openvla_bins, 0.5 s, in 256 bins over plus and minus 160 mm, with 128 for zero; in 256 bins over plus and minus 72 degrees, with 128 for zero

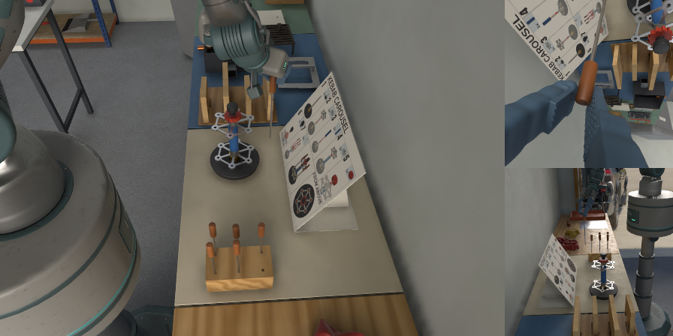R 46 -220 863, 29 2 96, -90 -34 28, 14. Base. Camera 944, 1 -66 -75

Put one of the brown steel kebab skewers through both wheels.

86 64 183 128 122 121 0 128 128 128
